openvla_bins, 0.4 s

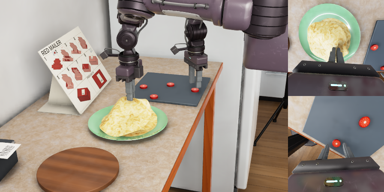R 204 -54 1577, 4 91 40, -35 -37 86, 45. L -45 2 1362, 3 92 40, 41 -38 83, 3. Base. Camera 644, -3 -91 -41

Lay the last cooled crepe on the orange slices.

128 128 128 128 128 128 105 141 140 162 128 128 128 13 128 128 128
